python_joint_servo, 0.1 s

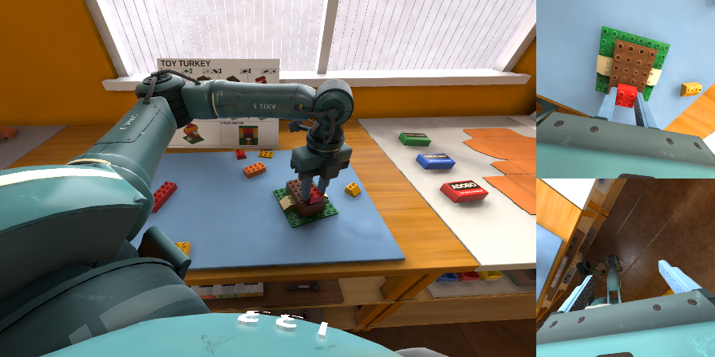R joints -9 130 33 103 -46 98 -149, 359 -319 300, 0 0 -100, 0 -100 0, 110. L joints 94 45 -88 111 -86 93 123, 424 173 77, 0 1 -100, 85 -53 0, 30. Torso joints 256. Base. Head 38 41. Camera 96 52 412, 59 46 -66, 61 -79 0
right.servo_j([-0.152, 2.271, 0.574, 1.794, -0.809, 1.706, -2.601])
right.gripper.move(0.110)
left.servo_j([1.640, 0.793, -1.544, 1.933, -1.502, 1.631, 2.155])
left.gripper.move(0.030)
torso.move(0.256)
base.move(0.000, 0.000, 0.000)
head.move(0.660, 0.719)

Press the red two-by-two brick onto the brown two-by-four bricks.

right.servo_j([-0.154, 2.273, 0.575, 1.792, -0.808, 1.705, -2.601])
left.servo_j([1.625, 0.800, -1.551, 1.939, -1.517, 1.618, 2.152])
left.gripper.move(0.000)
head.move(0.659, 0.719)
